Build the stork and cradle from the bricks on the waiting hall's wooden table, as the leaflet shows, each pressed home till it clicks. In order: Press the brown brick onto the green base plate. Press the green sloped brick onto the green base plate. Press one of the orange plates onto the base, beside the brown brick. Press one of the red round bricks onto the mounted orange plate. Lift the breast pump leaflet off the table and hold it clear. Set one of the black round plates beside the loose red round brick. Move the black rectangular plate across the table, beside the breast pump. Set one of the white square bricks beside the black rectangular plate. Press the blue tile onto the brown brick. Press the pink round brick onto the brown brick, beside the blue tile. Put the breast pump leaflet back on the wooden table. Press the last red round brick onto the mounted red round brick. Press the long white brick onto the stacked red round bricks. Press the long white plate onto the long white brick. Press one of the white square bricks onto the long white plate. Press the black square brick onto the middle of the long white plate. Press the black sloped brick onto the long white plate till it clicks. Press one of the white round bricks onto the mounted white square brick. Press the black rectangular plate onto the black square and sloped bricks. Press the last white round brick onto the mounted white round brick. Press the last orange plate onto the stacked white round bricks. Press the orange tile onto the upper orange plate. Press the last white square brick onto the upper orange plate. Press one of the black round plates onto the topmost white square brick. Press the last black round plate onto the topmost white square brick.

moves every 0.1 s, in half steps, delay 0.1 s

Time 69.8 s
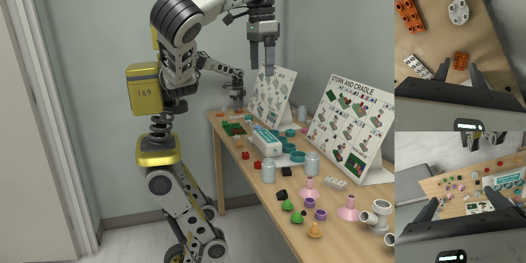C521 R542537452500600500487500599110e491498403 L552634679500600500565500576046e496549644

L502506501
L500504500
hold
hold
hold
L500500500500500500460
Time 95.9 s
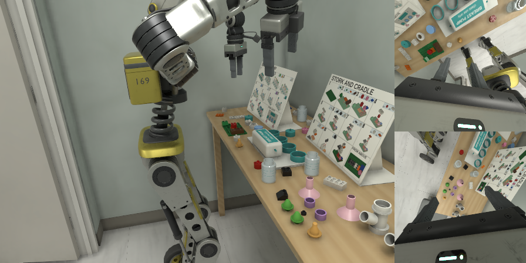C521 R551529434510592538568466565110e483509392 L537557552500600500446500416046e495463596

R532530481529546521500e514548490
R534532487528544524500e520548492
R538532494524542528500e532546494
R540532499522540529500e537540496
R542532506519538530500e539532499
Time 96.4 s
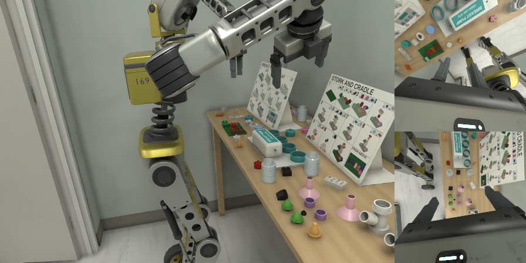C521 R560537429512582556594472521110e489522390 L537557552500600500446500416046e495463596

R543532511517536531500e542524502
R544530513514534532500
R543526515510532533500
R543522517506530532500e545506509 Le500498500
R540518518502530530500e540494512
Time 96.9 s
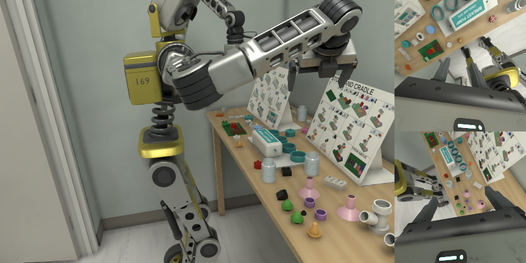C521 R572546432508576564599501486110e501529391 L537557552500600500446500416046e495463596

R542514519498534531500e544486513 Le503498499
R539514516494530530500e542486514
R535510510493528525500e536482512 Le503500499
R532506507492528523500e529476514
R529500502492526518500e523476512
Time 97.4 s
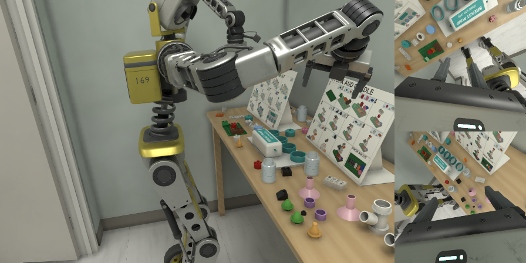C521 R583549436504579561588526460110e512526394 L537557552500600500446500416046e496463596

R525498500490524516500e523478512
R522498497490524516500e521480512
R519496494491524514500e518478510
R517496493490520509500e512480508
R515494493491518507500e510482508
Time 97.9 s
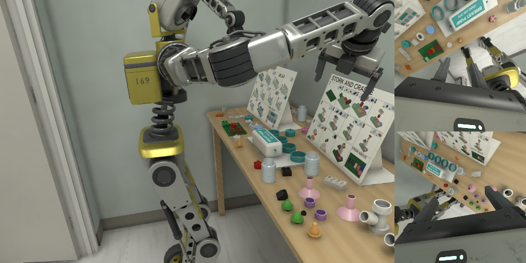C521 R589549436504585553570535438110e518520398 L537557552500600500446500416046e495463596

R511494493494516506500e506482506
R509496493494512504500e502484505
R506496494497508503500
R503498497497504501500
hold
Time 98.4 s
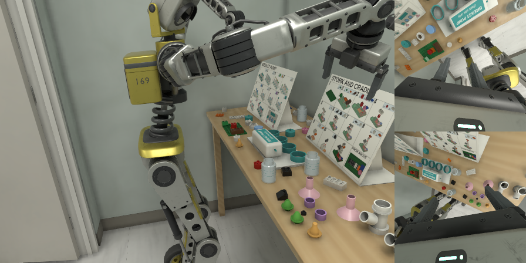C521 R592548434506588547560534428110e519516399 L537557552500600500446500416046e495463596

R500500500500500500500
hold
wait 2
B497500506
B490500516
B482500529
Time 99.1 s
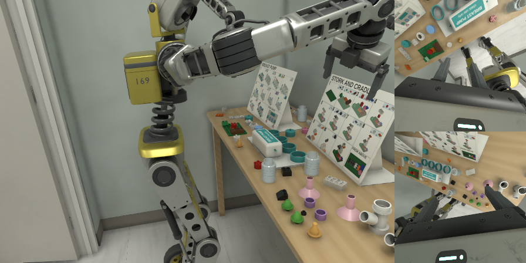C521 R593548435506588547560534427110e520516400 L536557552500600500446500416046e495463596

R497496503 B475499541
R499498504 B470498552
B464498560
R500500500 L499500502500498500500 B460498567
R497498501 B457497572
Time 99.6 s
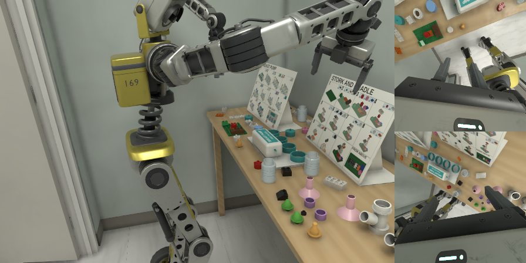C521 R591548454498588547571534438110e525516407 L516557560500600500461500408046e468463597

R499498502 B455497576
B455497577
B456497575
B458497571
L501500498 B461497566
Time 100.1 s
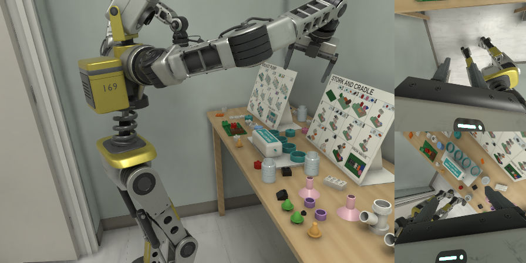C521 R580547486485588544585534461110e530516422 L478557567500600500489500401046e422463588

B466498558
B471499549
R503502499 B477499538
B484499527
R501502496 L503500499 B492500514
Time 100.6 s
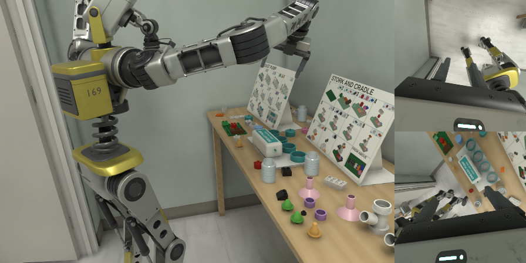C521 R567547506476588540592534479110e531516433 L450557564500600500510500400046e391463573

R503502497 L504500499500502500500 B501500506
R502500501 B511500506
B521500513
B532501521
L501502504 B542501527
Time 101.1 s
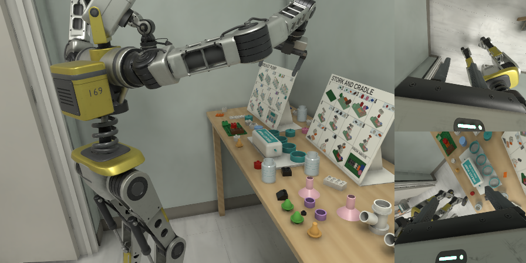C521 R568547513475588540592534483110e535516440 L449557566500600500513500401046e389463574

B550502533
B557502537
B562502540
R501500504 B565502542
B566503543
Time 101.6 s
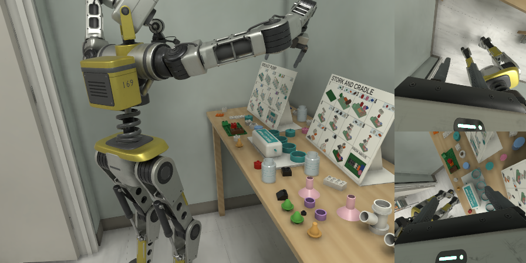C521 R582547555470588536594534495110e559516477 L457557592500600500526500403046e397463592

L498500499500498500500 B565503543
R498500499 L498500499 B562503541
B558502538
B552502534
B544501529
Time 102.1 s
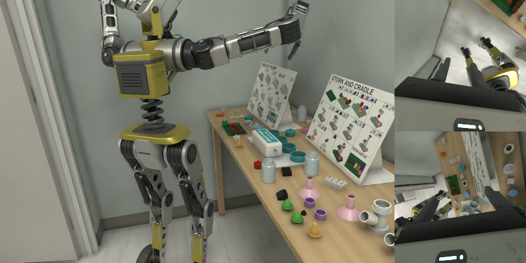C521 R591548608464588530593534510110e581516527 L463557625500600500541500409046e403463615

R499498497 B534501522
B524500515
R500498494 B513500509
hold
hold
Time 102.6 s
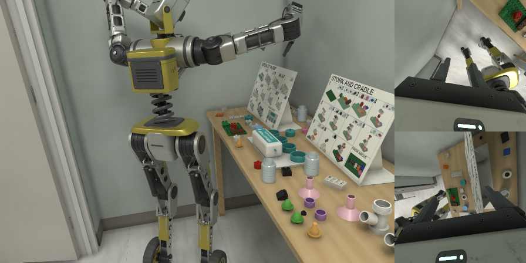C521 R593548634462588527592534517110e589516553 L463558641500600500548500412046e405463626

hold
L502500501500502500500
hold
hold
hold
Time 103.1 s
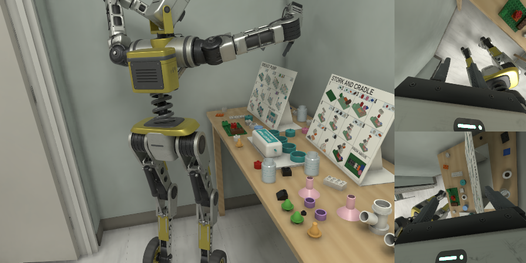C521 R593548633462588528592534517110e589516552 L463557641500600500547500412046e405463626

R507524509500500500460
R515550518500500500460
R519570524500498500460
R521578526500498500486
R515578518
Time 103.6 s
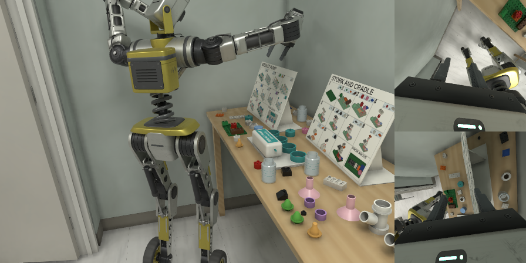C521 R596557636462588527592534518065e589518555 L463557641500600500547500412046e405463626

R507572509
R503556503
R502540501
R500524500
R500514500
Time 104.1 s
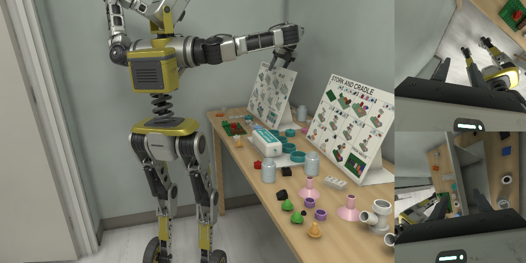C521 R598574639462588527592534518060e589522558 L463557641500600500547500412046e405463626

R500506500
hold
hold
R500500500500500500460
R500500500500500500460
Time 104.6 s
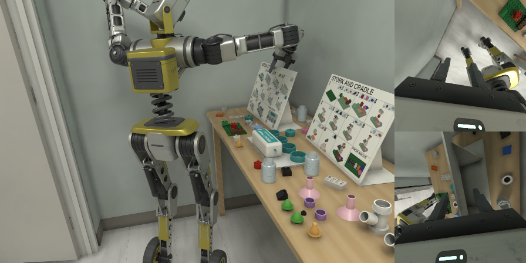C521 R598576639462588527592534518060e590523558 L463557641500600500547500412046e405463626

R500500500500500500460
R500500500500500500474
hold
hold
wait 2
R502466501
